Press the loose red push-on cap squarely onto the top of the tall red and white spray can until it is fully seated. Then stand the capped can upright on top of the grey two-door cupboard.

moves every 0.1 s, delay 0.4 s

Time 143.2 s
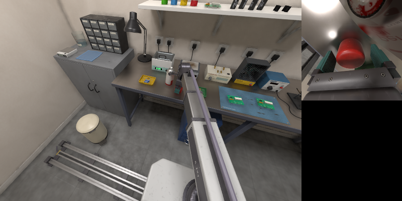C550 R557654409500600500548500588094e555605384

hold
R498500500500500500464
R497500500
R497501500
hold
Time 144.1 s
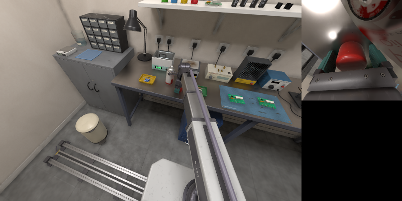C550 R556654409500600500548500588078e555605384

hold
hold
hold
R500498500
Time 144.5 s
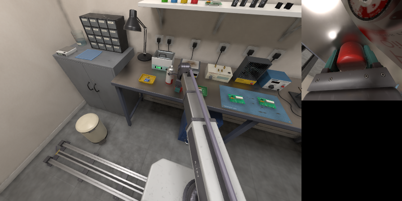C550 R556654409500600500548500588061e555605384

R500494500e500494499
R500489500e500489499
R500483500e500483499
R500477500e500479499
R500471500e500475499
R500468500e500474499
R500468500e500474499
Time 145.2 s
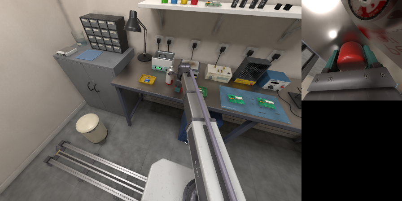C550 R556654409500600500548500588061e555604384

R500467500e500474499
R500468500e500475499
R500469500e500475499
R500467500e500475499
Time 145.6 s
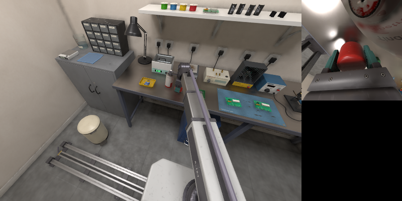C550 R556654409500600500548500588061e555604384

R500468500e500475499
R500468500e500475499
R500468500e500475499
R500468500e500475499
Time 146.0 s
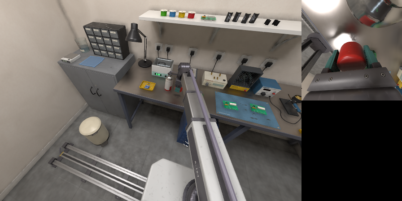C550 R556654409500600500548500588061e555605384

R500468500e500475499
R500468500e500474499
R500468500e500474499
R500469500e500475499
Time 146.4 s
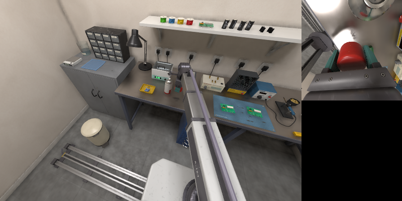C550 R556654409500600500548500588061e555604384

R500471500e500475499
R500477500e500477499
R500484500e500484499
hold
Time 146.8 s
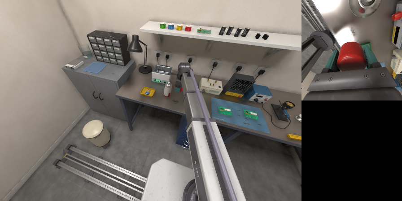C550 R556654409500600500548500588061e555604384

hold
hold
hold
R498500501
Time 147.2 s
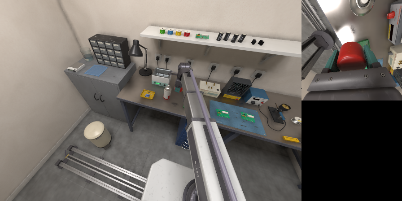C550 R556654409500600500548500588061e555605384

R492500510500498500500
R484500521500496500500
R474500534500494500500
R467500542500492500500
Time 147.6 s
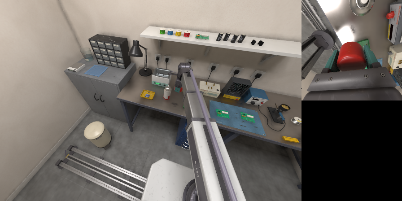C550 R556654409500600500548500588061e554605384

R467500541500492500500
R473500534501493500500
R483500522
R491500512501497501500
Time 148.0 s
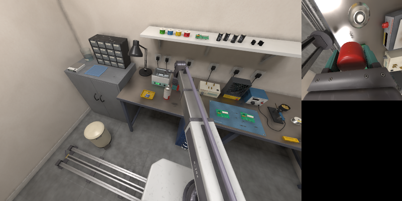C550 R547654420500600500542500591061e547605395

R496500505
hold
hold
R500500500
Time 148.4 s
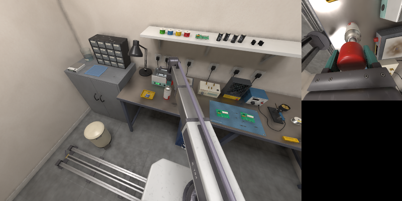C550 R540654430500600500536500593061e541605405

hold
hold
R500500501
hold
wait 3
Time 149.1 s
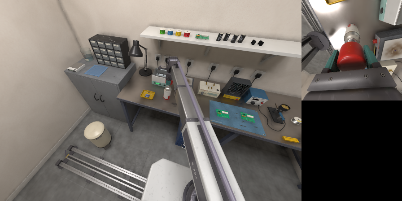C550 R539654431500600500535500594061e540605405

R500505500e499505501
R500513500e499513501
R500522500e500521501
R500529500e500525501
R500532500e500526501
R500532500e500526501
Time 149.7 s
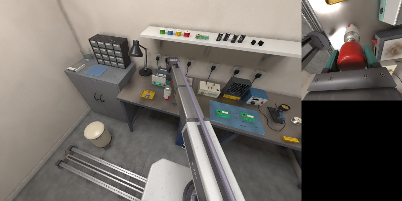C550 R539654431500600500535500594061e540606406

R500530500e499525501
R500524500e499524501
R500515500e500515501
hold
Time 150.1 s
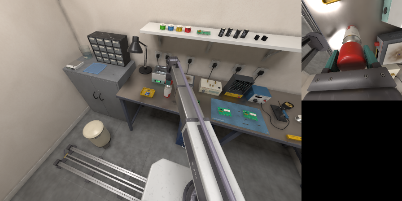C550 R539654431500600500535500594061e540605406

hold
R500501501499500500500
hold
hold
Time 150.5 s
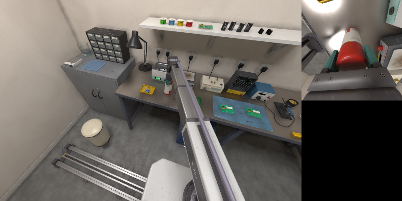C550 R539653431500600501535499594064e540605406

hold
hold
hold
hold
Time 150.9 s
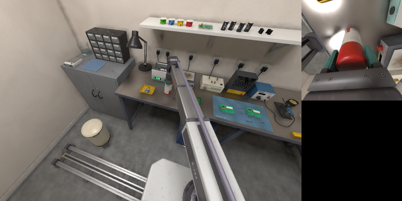C550 R539653431500600500535500594064e540605406

hold
R500501501500500500512
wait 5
R500500500
hold
hold
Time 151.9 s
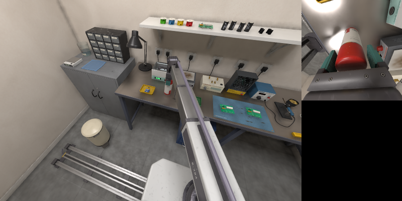C550 R539654431500600500535500594076e540605406

R500501500
R500506500e500506500
R500512500e500512500
R500514500e500514500
R500509500e500509500
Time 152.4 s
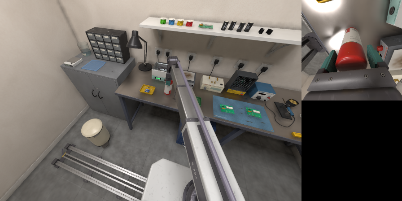C550 R539654431500600500535500594076e540605406

R500503500
hold
hold
hold
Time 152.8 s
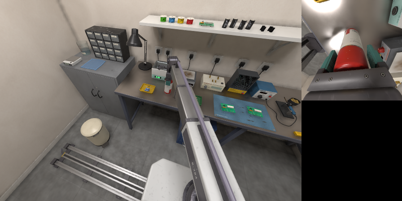C550 R539654431500600500535500594076e540605406

R500500500500500500480
hold
hold
hold
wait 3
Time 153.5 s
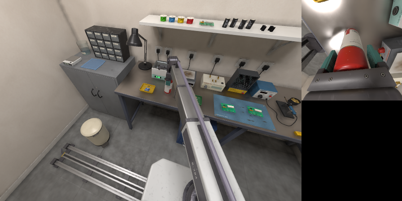C550 R539654431500600500535500594076e540605406

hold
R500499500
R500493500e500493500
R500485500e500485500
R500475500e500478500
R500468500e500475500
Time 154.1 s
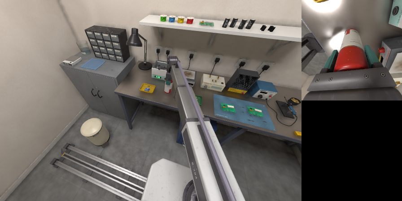C550 R539654431500600500535500594065e540605406

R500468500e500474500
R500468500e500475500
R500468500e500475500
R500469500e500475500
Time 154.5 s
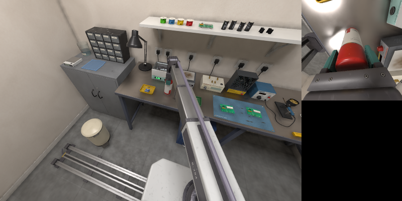C550 R539654431500600500535500594066e540605406

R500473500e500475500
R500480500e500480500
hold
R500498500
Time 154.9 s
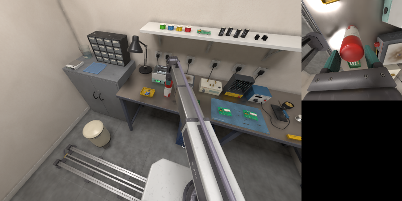C550 R539654431500600500535500594065e540605406

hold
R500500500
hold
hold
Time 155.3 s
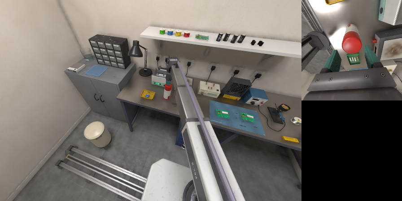C550 R539654431500600500535500594060e540605406

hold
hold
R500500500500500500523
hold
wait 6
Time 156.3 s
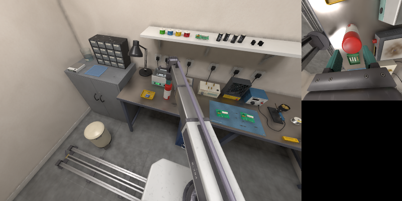C550 R539654431500600500535500594057e540605406

hold
hold
R500501500
R500506500e500506500
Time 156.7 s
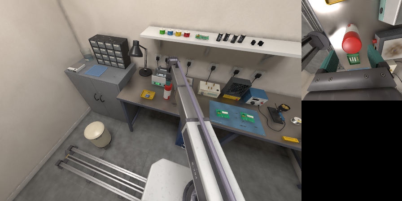C550 R539654431500600500535500594079e540605406

R500515500e500515500
R500524500e500522500
R500530500e500526500
R500533500e500526500
R500532500e500525500
R500532500e500525500
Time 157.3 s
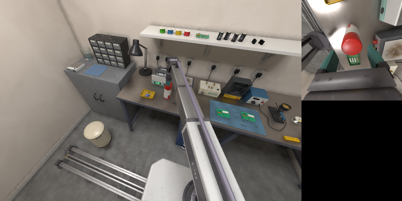C550 R539654431500600500535500594079e540605406

R500532500e500525500
R500528500e500525500
R500521500e500521500
hold
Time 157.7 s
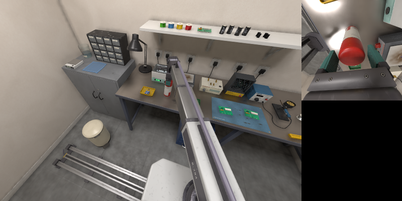C550 R539654431500600500535500594079e540605406

hold
hold
hold
hold
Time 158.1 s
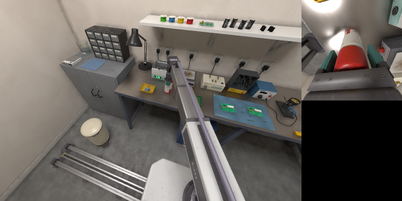C550 R539654431500600500535500594079e541605406

R500500500500500500477
hold
hold
hold
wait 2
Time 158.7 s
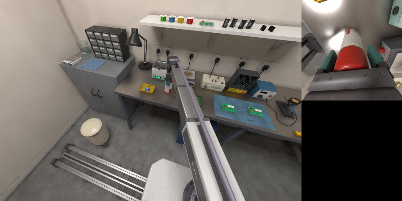C550 R539654431500600500535500594077e540605406

hold
hold
R500499500
R500494500e500494500
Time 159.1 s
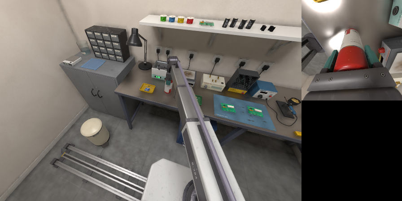C550 R539654431500600500535500594065e541605406

R500485500e500485500
R500476500e500478500
R500468500e500474500
R500466500e500474500
R500468500e500475500
R500467500e500475500
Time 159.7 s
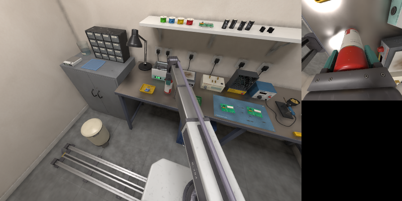C550 R539654431500600500535500594065e540605406

R500467500e500475500
R500471499e500475500
R500478499e500479500
hold
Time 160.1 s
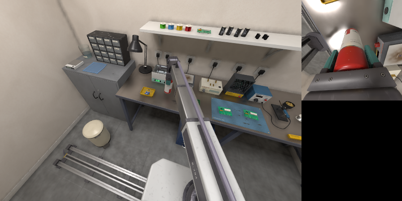C550 R539654431500600500535500594065e540605406

hold
hold
R500500500
hold
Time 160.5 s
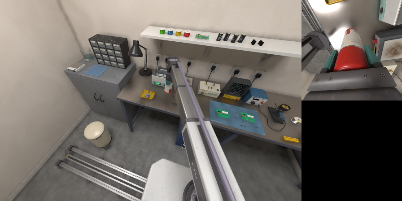C550 R539654431500600500535500594065e540605406

R499499500
R493499497
R484499492
R472500486
R463500482
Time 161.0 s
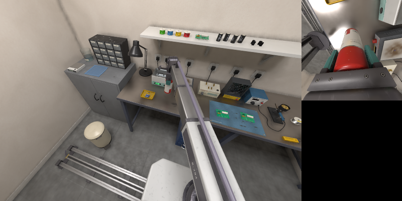C550 R539654431500600500535500594065e540605406

R463500481
R468500484
R479500489
R487500494
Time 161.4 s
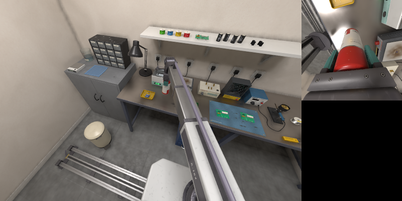C550 R530654427500600500535500594065e532605402

R494500497
hold
hold
hold
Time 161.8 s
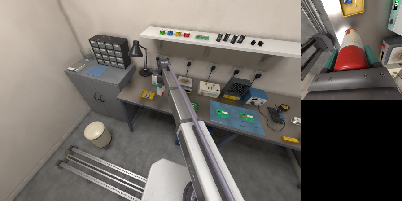C550 R521654422500600500535500594065e524605397

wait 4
B500501500
B500505500
B500513500
B500522500
B500530500
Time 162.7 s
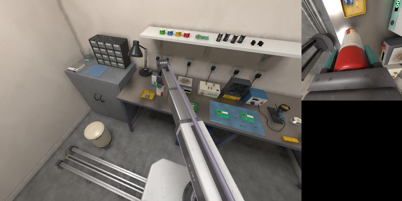C550 R520654422500600500535500594065e524605397

B500537500
B500543500
B500550500
B500556500
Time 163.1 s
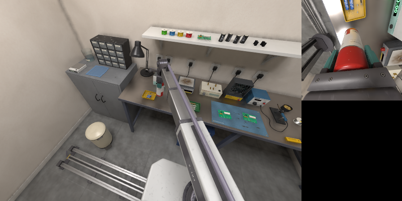C550 R520654422500600500535500594065e526605396

B500561500
B500565500
B500570500
B500573500
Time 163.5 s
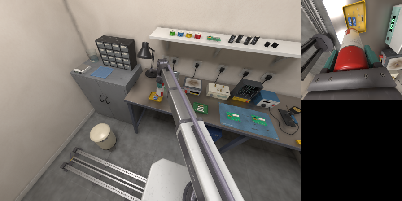C550 R520654422500600500535500594065e524605397

B500574500
B500575500
B500575500
B500576500
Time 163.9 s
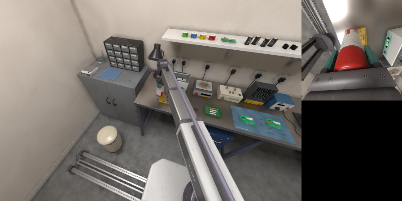C550 R520654422500600500535500594065e528605396

B500574500
B500571500
B500568500
B500565500
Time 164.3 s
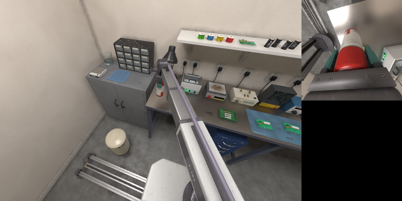C550 R520654422500600500535500594065e524605397

B500560500
B500554500
B500548500
B500542500
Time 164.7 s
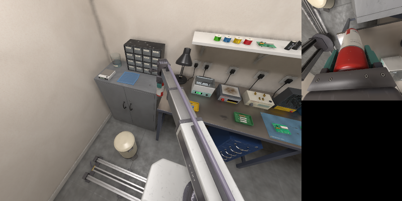C550 R520654422500600500535500594065e524605397

B500534500
B500527500
B500519500
B500511500
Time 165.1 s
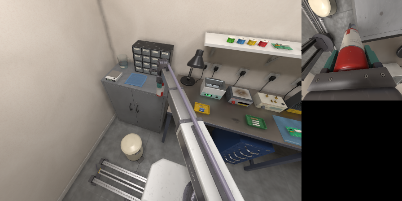C550 R520654422500600500535500594065e525605397

hold
hold
hold
hold
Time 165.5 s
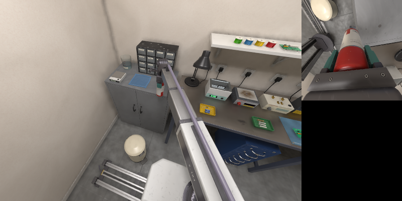C550 R520654422500600500535500594065e524605397

hold
R503499510
R507499521
R512499535
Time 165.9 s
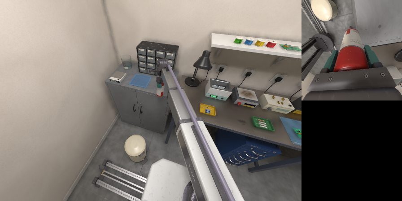C550 R520654422500600500535500594065e524605397

R515500542
R516500547
R516500547
R514500541
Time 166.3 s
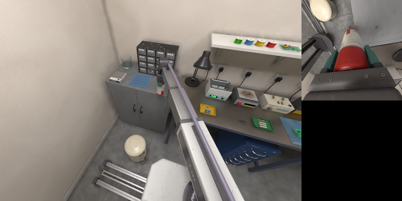C550 R523654431500600500535500594065e526605404

R511500533
R508499521
R505499512
R502500505
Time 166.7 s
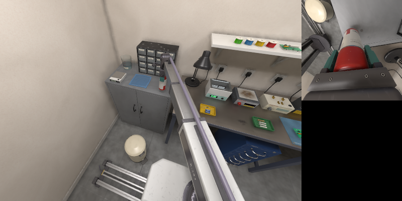C550 R528654446500600500535500594065e531605421

hold
hold
hold
hold
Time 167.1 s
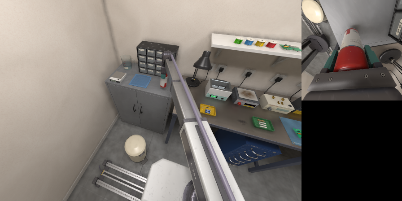C550 R531654452500600500535500594065e533605427

R500505500e500506500
R500513500e500514500
R500520500e500521500
R500521500e500522500
R500516500e500517500
Re500509500
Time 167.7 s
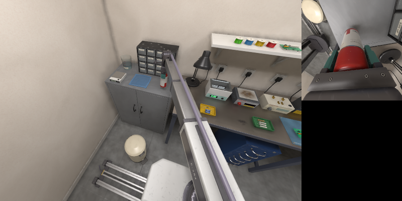C550 R531654452500600500535500594065e533606427

hold
hold
hold
hold
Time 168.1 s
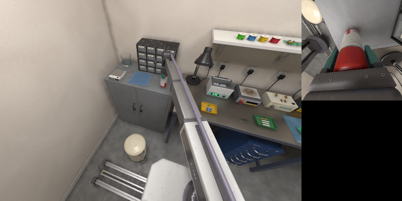C550 R531654452500600500535500594065e533605427

hold
R500500499
R500501499
R500502500
R500503500
R500504500e500505500
R500505499e500506500
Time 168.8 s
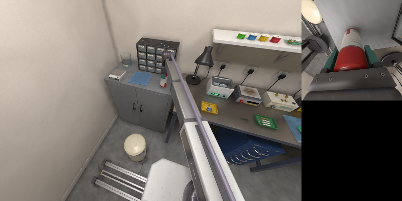C550 R531654452500600500535500594065e533605427

R500505500e500506500
R500505500e500506500
R500505500e500506500
R500499500e500499500
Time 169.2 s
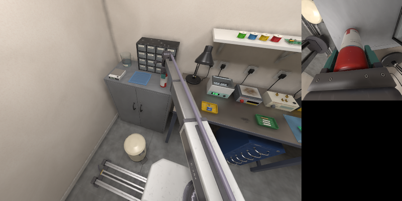C550 R531654452500600500535500594065e533605427

Re500498499
hold
hold
hold
